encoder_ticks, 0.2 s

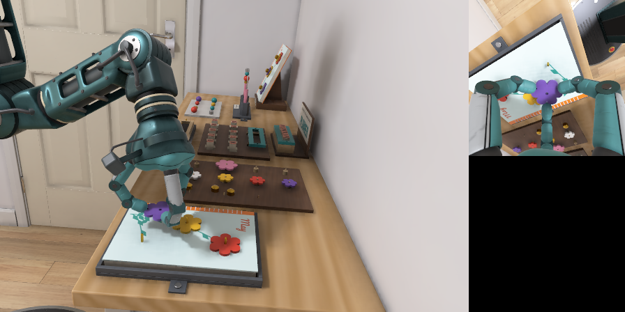R joints 16 0 122 -29 -93 -139, 373 -137 54, 0 1 -100, -41 91 0, 39, tips 0 -28 137, 24 14 136, -24 14 137. Torso joints 684. Camera 407 -625 371, 14 91 -40, 99 -12 9
2225,2044,3437,1715,989,464,39,0,-28,137,24,14,136,-24,14,137,684

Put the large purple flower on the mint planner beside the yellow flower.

2257,2032,3444,1718,1002,454,25,0,-22,134,17,10,133,-16,10,133,684
